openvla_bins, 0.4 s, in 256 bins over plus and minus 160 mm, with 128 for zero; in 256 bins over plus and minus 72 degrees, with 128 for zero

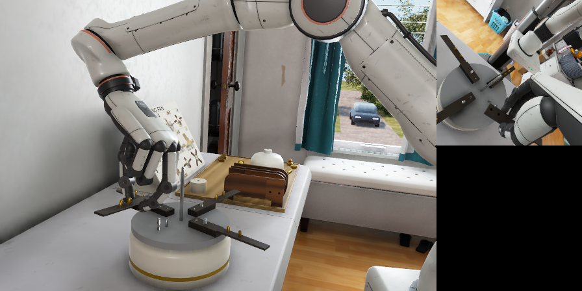R -147 98 726, -22 97 11, 91 24 -33, 20, tips 21 45 177, 34 85 178, 9 86 177, -14 61 80, -31 59 72. Base. Camera 432, 5 -97 -23

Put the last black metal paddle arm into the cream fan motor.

139 140 126 134 158 119 9 128 128 128 128 128 128 128 128 128 128 128 128 128 128 128 128 128 128
